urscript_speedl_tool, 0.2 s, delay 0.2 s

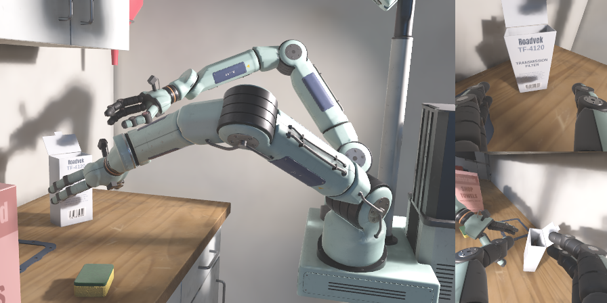R -317 173 1412, -70 38 -60, -69 -13 72, 64, tips 0 -44 176, 15 43 178, -15 43 178. L -369 349 1257, -56 53 64, 75 0 66, 152, tips 0 92 177, 15 -90 178, -15 -91 178. Camera 1380, 1 18 98, 100 -4 0

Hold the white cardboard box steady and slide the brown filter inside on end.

halt
